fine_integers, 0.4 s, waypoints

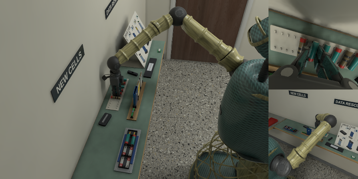R 842 -135 882, -1 0 -100, -4 -100 0, 17. Base. Camera 512 1038 1981, 13 -73 -67, -99 -16 -2
84228,-13524,88234,-31382,669,110,1725,0,0,0

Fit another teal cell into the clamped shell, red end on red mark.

83168,-10556,93052,-31288,-1030,-78,827,0,0,-2
